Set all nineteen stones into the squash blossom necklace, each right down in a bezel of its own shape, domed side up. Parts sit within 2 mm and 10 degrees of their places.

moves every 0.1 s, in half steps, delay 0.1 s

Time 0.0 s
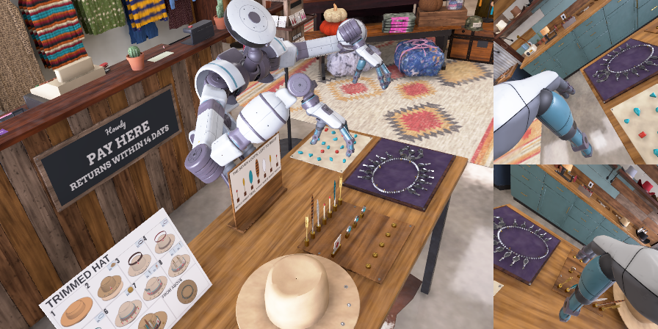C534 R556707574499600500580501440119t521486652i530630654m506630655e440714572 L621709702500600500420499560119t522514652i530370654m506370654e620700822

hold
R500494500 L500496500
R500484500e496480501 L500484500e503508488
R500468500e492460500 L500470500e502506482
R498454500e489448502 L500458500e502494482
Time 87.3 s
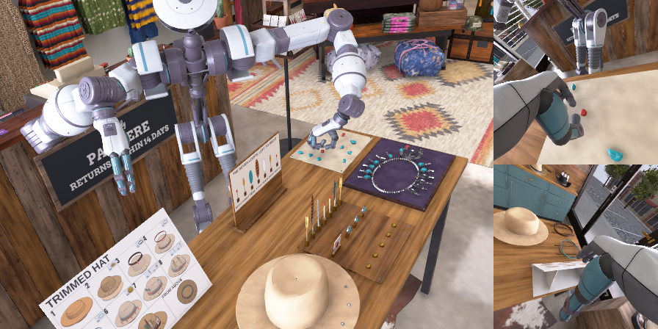C534 R395671502499600501527501404119t521486652i530630654m506630655e301671578 L560762652499600500600501494009t524463633i526421636m509446593e592652741

L503520515
L502518509t500498500i500502500
L501514504t500495500i500506500
L500508502
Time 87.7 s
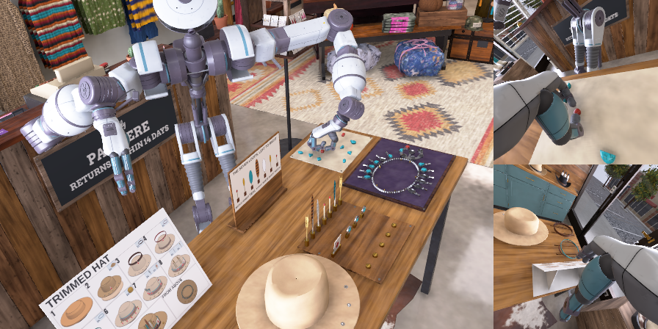C534 R395671502499600501527501404119t521486652i530630654m506630655e301671578 L560766654499600500600501494008t524462633i526422636m509446593e592652741

L500504500t500496500i501506500
Li501506500
Lt500502500i500501499
Lt500500499i500502498m500500497
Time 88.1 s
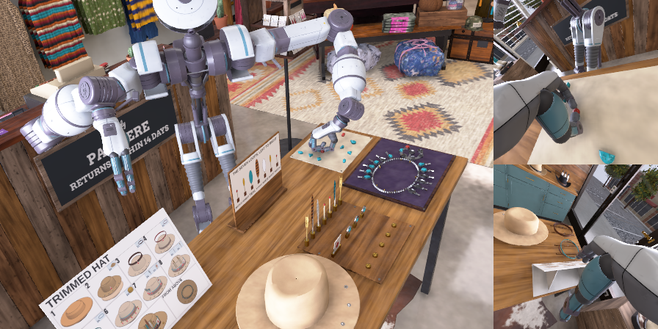C534 R395671502499600501527501404119t521486652i530630654m506630655e301671578 L560767654499600500600501494002t524459634i527428637m509446593e592652741

L500502500m500501496
Lt500497499i500503499
L500498500m500500496
L500490500m500500496
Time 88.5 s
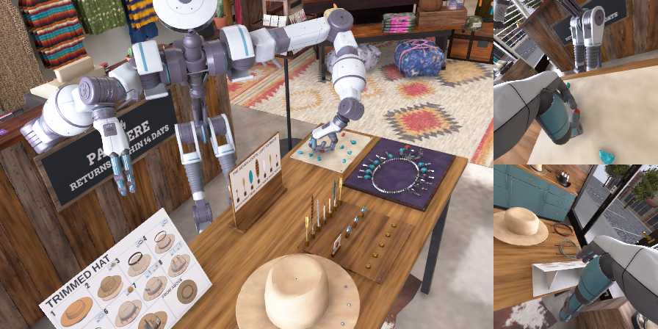C534 R395671502499600501527501404119t521486652i530630654m506630655e301671578 L560767654499600500600501494002t524459633i527429635m509446589e592652741

L504476499500498500500
L523458497500488500500m500499497
L549448492500472500500
L585464486500452500500e481490541
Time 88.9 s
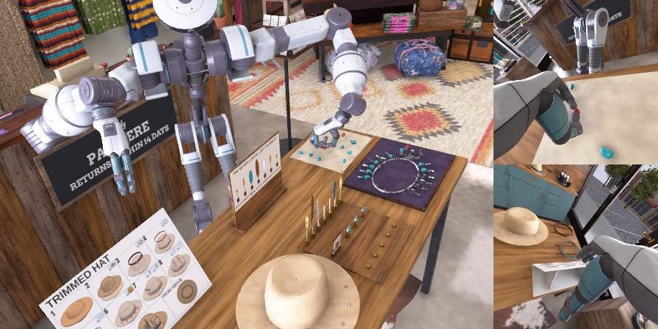C534 R395671502499600501527501404119t521486652i530630654m506630655e301671578 L563760654499600500600501500002t524459633i527429636m509445585e591651744

L614486482500436500500
L629500479500430500500
L634502478498428500500
L630502477498426498500
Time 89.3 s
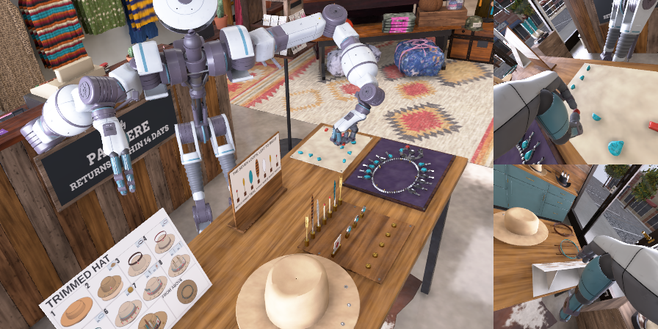C534 R395671502499600501527501404119t521486652i530630654m506630655e301671577 L586757650498600500590501544002t524459633i527429636m509445584e587649750

L630500477498426498500
L629500479498426498500e496504507
L631502480498426498500
L632502478499426496500
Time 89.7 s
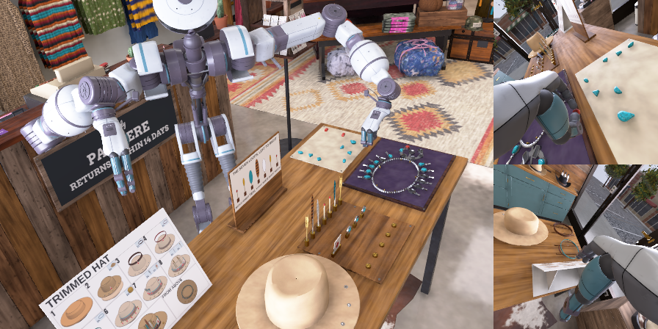C534 R395671502499600501527501404119t521486652i530630654m506630655e301671577 L614757645498600500555501584002t524459633i527429636m509445584e587649751

L630500477499428496500
L628500477499428496500
L630500477499426496500
L630502477499426496500
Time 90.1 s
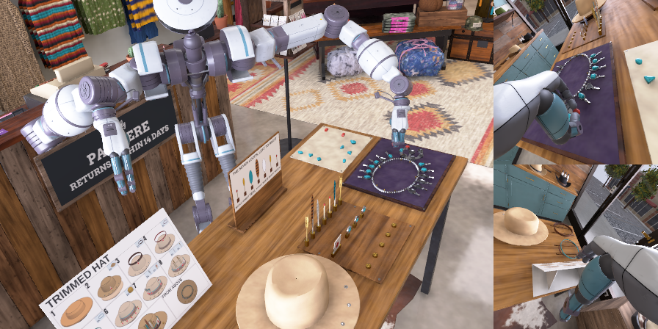C534 R395671502499600501527501404119t521486652i530630654m506630655e301671577 L641757641499600500506500600002t524459633i527429636m509445584e589649748

L626504476499428496500
L602506481499442496500
L570506487499460496500
L536504494501478496500
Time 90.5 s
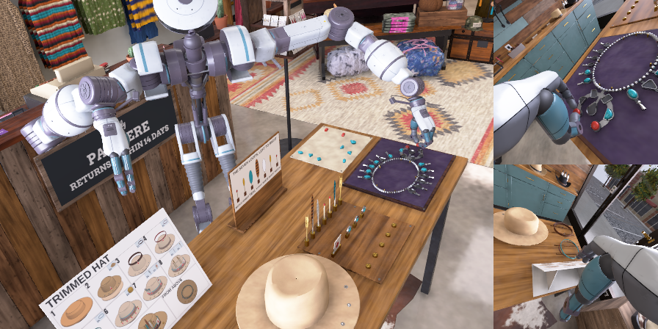C534 R395671502499600501527501404119t521486652i530630654m506630655e301671577 L664758637499600500461500592002t524459633i527429636m509445584e592649739

L513502499501492496500
L502500500
hold
L498504500500500498500
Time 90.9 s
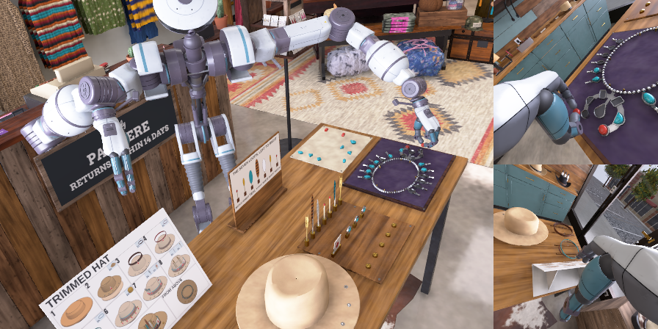C534 R395671502499600501527501404119t521486652i530630654m506630655e301671577 L667758637500600500455500589002t524459633i527429636m509445584e593650737

L493512496501498496500
L487518493501498494500
L487516493501498496500
L493514496t501496498
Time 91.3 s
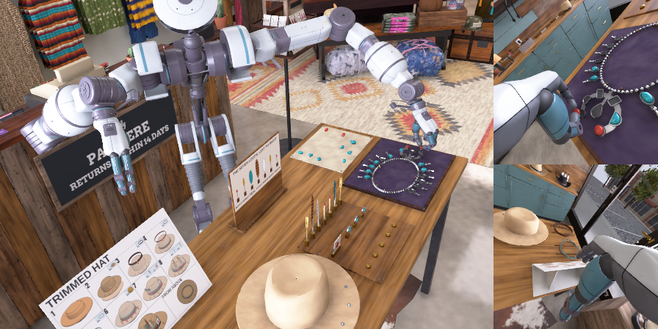C534 R395671502499600501527501404119t521486652i530630654m506630655e301671577 L666760636503600501454501589002t524459633i527429636m509445584e593649736

L497512497
L498512500
L500510500
L500508500
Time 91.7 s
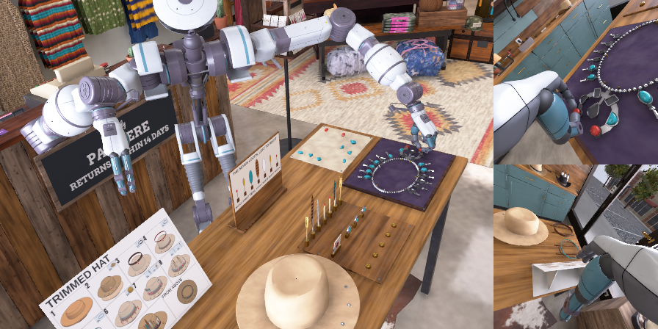C534 R395671502499600501527501404119t521486652i530630654m506630655e301671577 L665763635503600501454501589002t524459633i527429636m509445584e594649735

hold
hold
hold
hold
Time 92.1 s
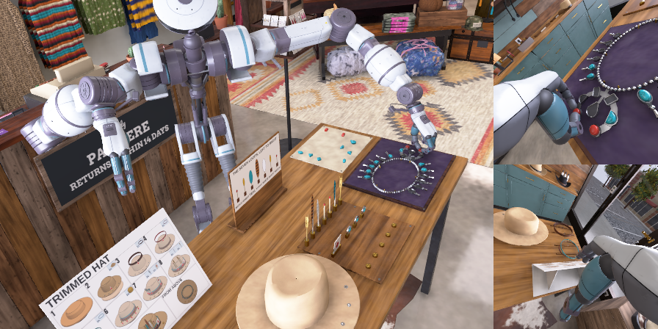C534 R395671502499600501527501404119t521486652i530630654m506630655e301671577 L665763635503600501454501589002t524459633i527429636m509445584e594650735

Lt500498499i500502499
L500498500t500499500i500501500
Lt500501500i500499500
hold
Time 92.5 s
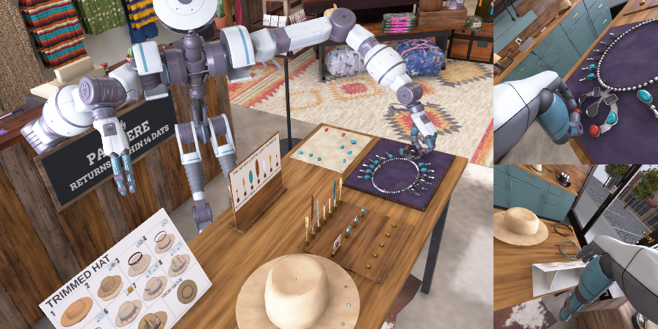C534 R395671502499600501527501404119t521486652i530630654m506630655e301671577 L665763635503600501454501589002t524459633i527429636m509445584e594650735

L500498500t500502500i500498500
L500496500t500503500i499495500m500500503
L500488500t500501500m500501506
L496480501t500499500i500498500m500501506
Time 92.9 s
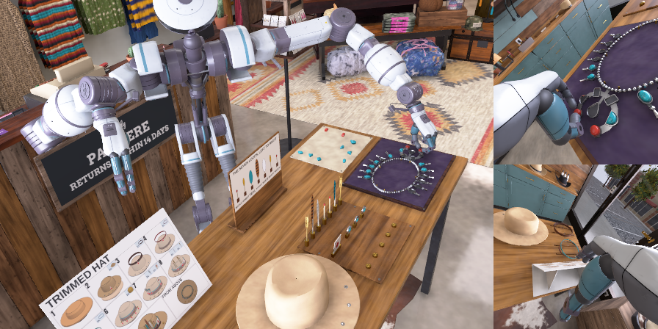C534 R395671502499600501527501404119t521486652i530630654m506630655e301671577 L665763635503600501454501589006t524462633i526425636m509445586e594650735

L481474514498506500500t500502500i500497500m500500505
L458474532498514500500t500504500i500495499
L430482556498524500500m499500502e469470569
L407492572498530502500t500502500i499497500e458480587
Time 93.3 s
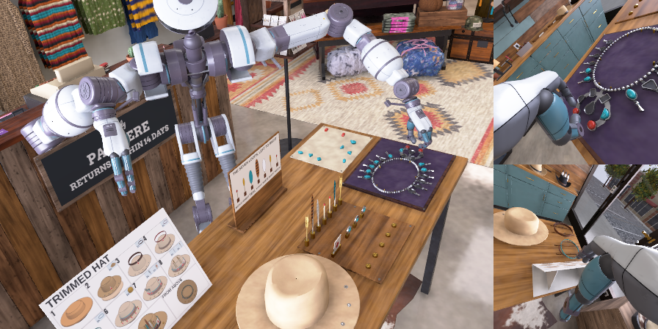C534 R395671502499600501527501404119t521486652i530630654m506630655e301671577 L659758639504600500460502592011t524464633i526420635m509446592e591646740

L395500579498534502500
L390502580499536504500
L390502580499536504500
L393502579497536503500
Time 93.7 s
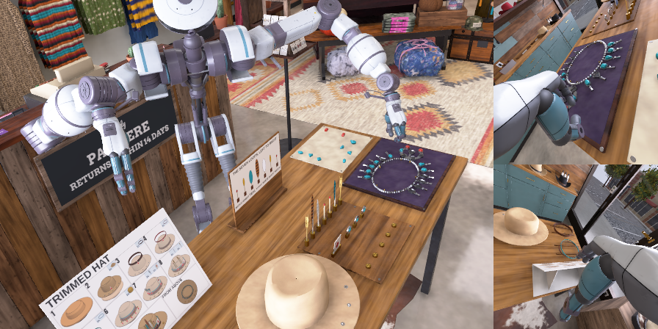C534 R395671502499600501527501404119t521486652i530630654m506630655e301671577 L637757656504600498483503599012t524465633i526419635m508446592e582642759

L393502579497536503500
L392502581499536506500
L392500581499536506500
L393500579499536506500
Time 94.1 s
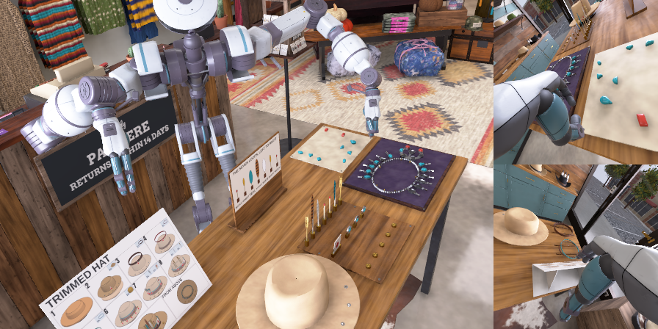C534 R395671502499600501527501404119t521486652i530630654m506630655e301671577 L615757672502600495509505600012t524465633i526419635m508446592e568644777

L393502579499536504500
L393504579501536504500
L392508581501536504500
L397514578501534506500
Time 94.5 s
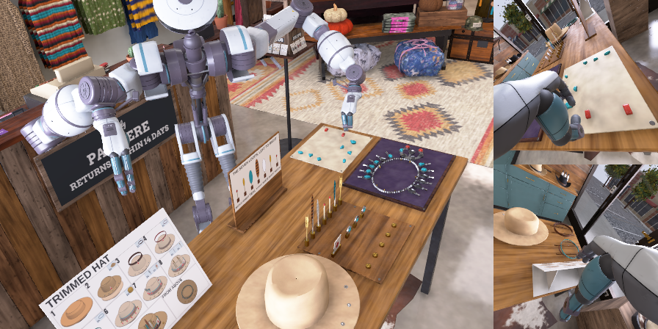C534 R395671502499600501527501404119t521486652i530630654m506630655e301671577 L592757688500600494534506594012t524465633i526419635m508446592e552646791

L417522562499528506500
L442526543501520504500
L471518522502512502500
hold
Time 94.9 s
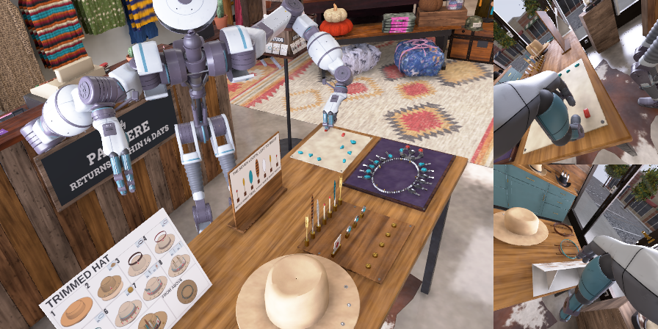C534 R394671502499600501527501404119t521486652i530630654m506630655e301671577 L576762699498600494550507586012t524465633i526419635m508446592e542647799

L500502502
hold
hold
hold
